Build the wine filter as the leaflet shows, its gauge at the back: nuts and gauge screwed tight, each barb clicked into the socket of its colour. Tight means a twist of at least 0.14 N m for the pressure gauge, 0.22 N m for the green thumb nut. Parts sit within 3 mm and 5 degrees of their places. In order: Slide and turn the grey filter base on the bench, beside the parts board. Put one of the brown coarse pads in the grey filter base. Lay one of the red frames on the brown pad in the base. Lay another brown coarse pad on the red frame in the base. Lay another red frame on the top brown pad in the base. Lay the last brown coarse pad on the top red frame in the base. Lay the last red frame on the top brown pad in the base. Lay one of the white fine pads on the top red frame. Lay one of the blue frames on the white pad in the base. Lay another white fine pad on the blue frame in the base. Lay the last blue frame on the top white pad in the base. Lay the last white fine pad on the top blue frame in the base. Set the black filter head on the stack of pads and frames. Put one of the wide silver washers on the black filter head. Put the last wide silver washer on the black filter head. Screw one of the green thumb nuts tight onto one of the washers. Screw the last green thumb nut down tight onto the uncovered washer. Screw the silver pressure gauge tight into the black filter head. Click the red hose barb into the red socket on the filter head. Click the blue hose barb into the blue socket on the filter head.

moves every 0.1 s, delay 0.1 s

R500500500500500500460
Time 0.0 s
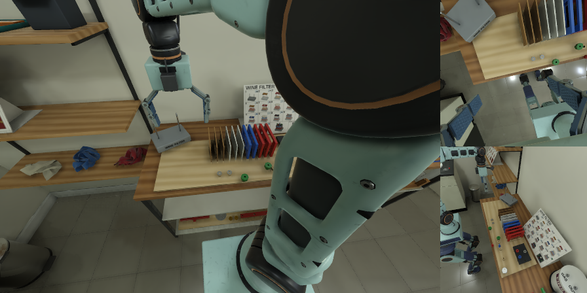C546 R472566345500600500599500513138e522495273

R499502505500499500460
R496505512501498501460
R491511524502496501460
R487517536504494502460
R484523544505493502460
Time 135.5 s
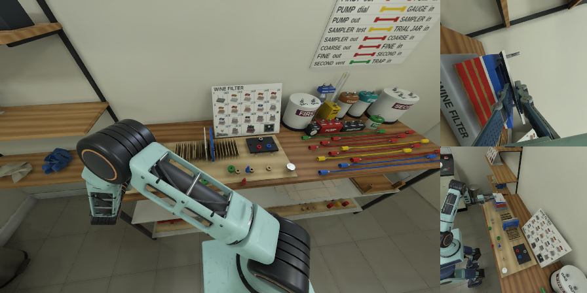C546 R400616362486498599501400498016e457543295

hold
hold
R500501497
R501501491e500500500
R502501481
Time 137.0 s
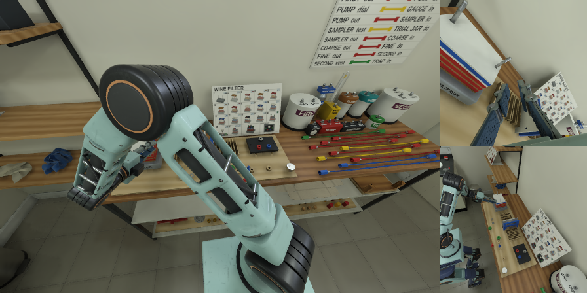C546 R432609362518543589541415533022e486516301

R548497524478519516500
R547497524478519517500
R546498523479519516500
R546499523479520516500
R547501524478520517500
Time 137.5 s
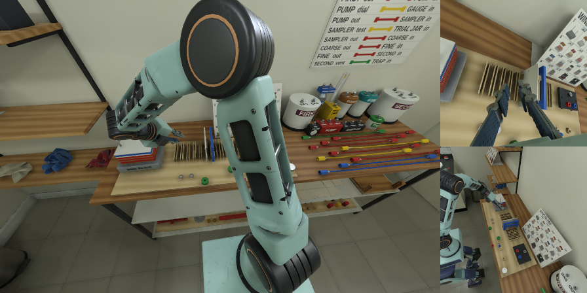C546 R458607375525580555576449540022e510506304

R546503524479519517500e538502518
R545503523479518516500e537508523
R545505522480518515500e535513527
R540506520482517514500
R529505514486512511500
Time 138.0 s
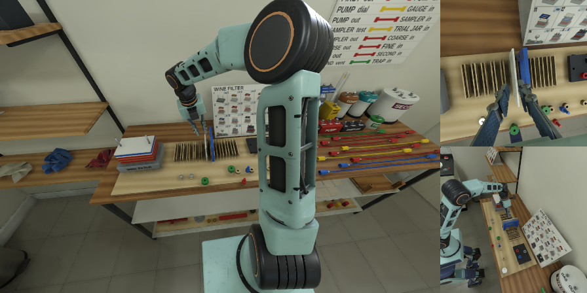C546 R483609388509599512597488520022e530511316

R519503509491508507500
R509502504
R503501501499501500500
hold
hold
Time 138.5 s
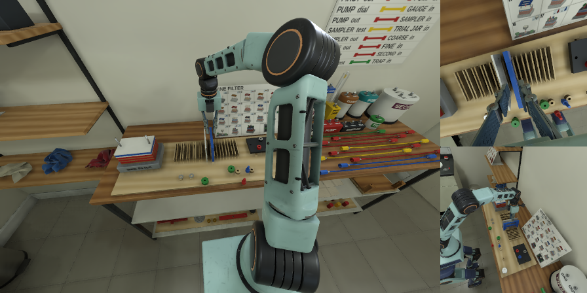C546 R490611391501600500599499511022e534514320

R500504500
R500509500
R500516500
R500520500
R500522500
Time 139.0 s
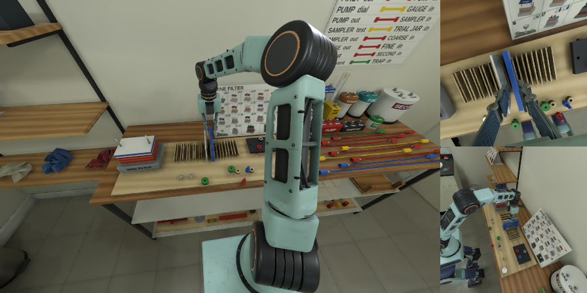C546 R490616391501600500599499511022e534516322

R501521500
R501517500
R500511500
R500505500
hold
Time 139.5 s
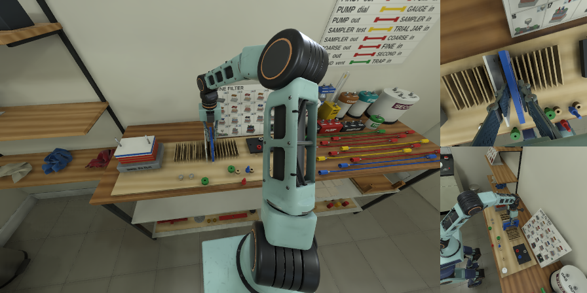C546 R490624391501600500599499511022e533518324

R500500500
R500500500500500500478
hold
hold
hold
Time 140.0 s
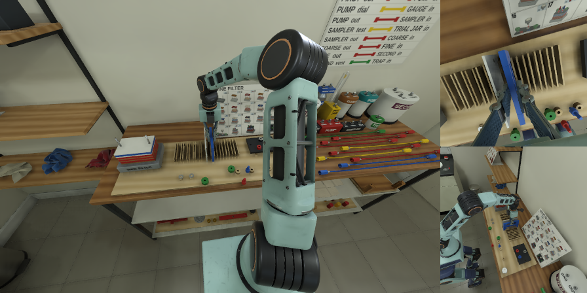C546 R490625391501600500599499511011e533518324

hold
hold
hold
hold
R500492500
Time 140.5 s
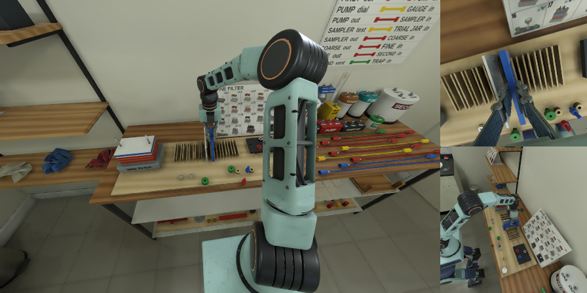C546 R490625391501600500599499511010e533518324

R499482500
R499467500
R498455500501500500500
R494448498503498498500
R490448496505495496500e493486481
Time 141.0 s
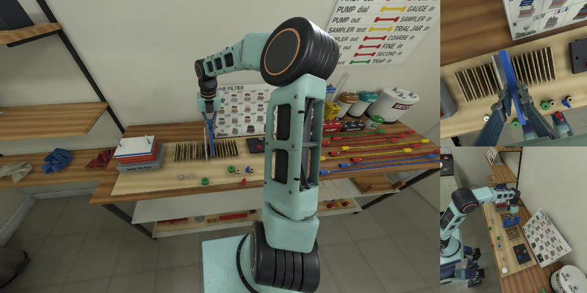C546 R489606391502600502599498512010e532512317

R480454493508492493500e488486479
R472463490512489490500e481486477
R462476488516485487500
R456487486519483484500
R454498485521482483500
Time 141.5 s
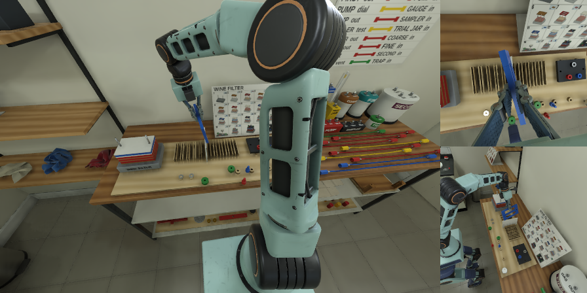C546 R473588386519594529591472531010e521505305

R452504485522481484500
R453507485521481484500
R452508485520480484500
R451509485521480484500e465511502
R451508484521481484500
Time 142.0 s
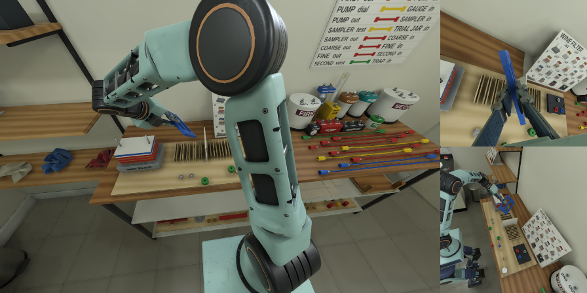C546 R446591377526565571562432540010e503507301

R451508485521481484500
R451508485521480484500
R451508485521480484500
R452507485521481484500
R451509484521481484500
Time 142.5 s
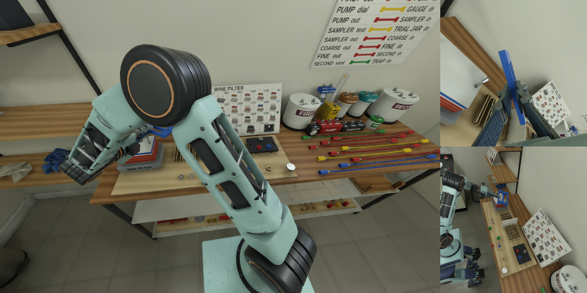C546 R419595369508525596524406523010e480520300

R453511484520481484500e463532496
R462513487517484487500
R472516491513488491500
R484513496507493495500
R494510499
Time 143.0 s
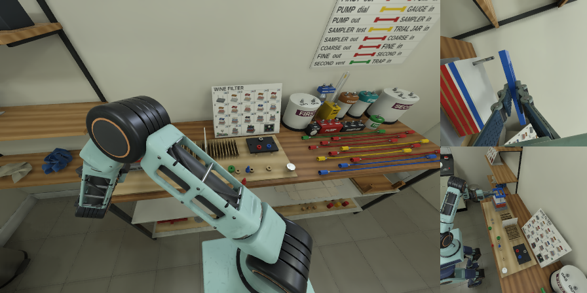C546 R400602362486498599501400498010e465534298

R500504501500500499500
R500501500
R500500500
hold
hold
R501503500
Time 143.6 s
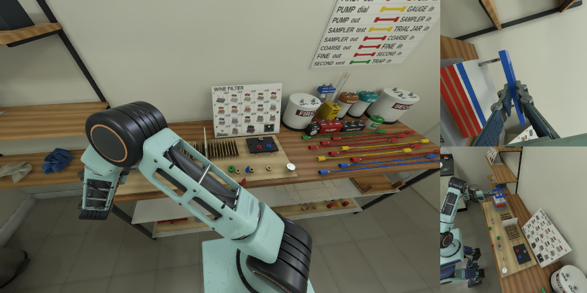C546 R400604362486498599500400498010e464535298

R501506500
R500509500
R500512500
R500515500
R500516500500499500500
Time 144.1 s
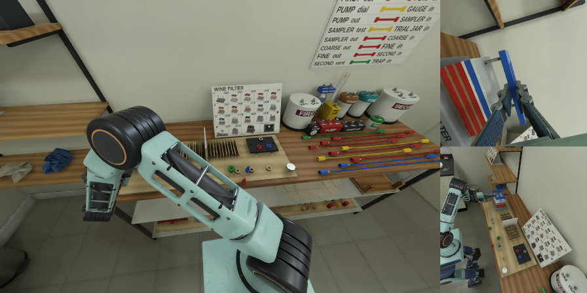C546 R400609362486498599500400498010e461539299

R500514500
R500511500
R500505500
hold
hold
